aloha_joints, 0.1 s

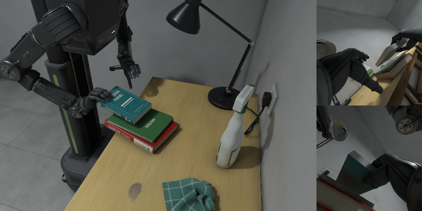R joints -59 5 -5 116 13 72 -16, 226 -218 89, 99 -16 0, 0 -1 100, 16, tips 13 23 104, 16 52 105, 3 52 104, -10 51 102, -23 51 91. L joints -16 38 -57 133 -105 -11 109, 244 -53 78, 49 -70 -53, -30 43 -85, 81, tips 13 11 103, 18 -88 105, 4 -89 105, -10 -90 102, -23 -86 87. Torso joints 649. Camera 620 -877 629, -23 76 -60, 95 30 1
[-0.283, 0.671, -1.000, 2.315, -1.826, -0.186, 1.906, 1.00, 0.013, 0.011, 0.103, 0.018, -0.088, 0.105, 0.004, -0.089, 0.105, -0.010, -0.090, 0.102, -0.023, -0.086, 0.087, -1.022, 0.089, -0.094, 2.025, 0.228, 1.249, -0.271, 0.19, 0.013, 0.023, 0.104, 0.016, 0.052, 0.105, 0.003, 0.052, 0.104, -0.010, 0.051, 0.102, -0.023, 0.051, 0.091, 0.649]

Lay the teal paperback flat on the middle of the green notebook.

[-0.277, 0.674, -1.008, 2.311, -1.834, -0.195, 1.915, 1.00, 0.013, 0.011, 0.104, 0.018, -0.089, 0.104, 0.004, -0.089, 0.105, -0.010, -0.090, 0.102, -0.024, -0.088, 0.086, -0.990, 0.143, -0.151, 1.944, 0.288, 1.263, -0.328, 0.00, 0.013, 0.057, 0.088, 0.017, 0.031, 0.095, 0.004, 0.043, 0.100, -0.009, 0.047, 0.101, -0.022, 0.049, 0.091, 0.650]
